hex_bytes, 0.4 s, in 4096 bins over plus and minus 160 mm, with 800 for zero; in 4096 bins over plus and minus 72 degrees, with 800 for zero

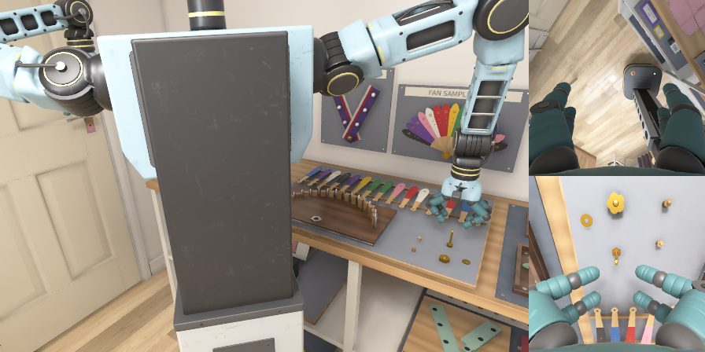R 462 475 735, 0 100 0, -80 0 60, 37, tips 19 -26 110, 19 28 112, -19 28 112, -19 -28 112. L -448 157 874, 0 100 0, 99 0 16, 112, tips 19 66 131, 19 -66 131, -19 -66 131, -19 66 131. Base. Camera 1322, -2 40 92, 100 5 0

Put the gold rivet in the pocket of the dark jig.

7F680683B800800800DA680084D8038007967FA8007A67FB80085A7FB804804800800800800000800800800800800800800800800800800800800800800
